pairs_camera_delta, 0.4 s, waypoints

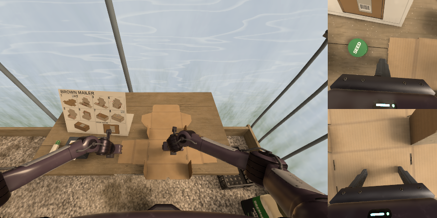R 51 246 835, 0 38 92, 100 -1 1, 90. L -289 258 823, 0 39 92, 100 -1 0, 0. Base. Head 0 49. Camera 1625, 0 -65 -76

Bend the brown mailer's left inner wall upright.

R: position x=+0 y=+6 z=+7 rotation rx=-0.1 ry=+0.0 rz=+0.0 grip=+1 | L: position x=+11 y=+4 z=+6 | base forward=+0 left=+0 turn_left=+0.0
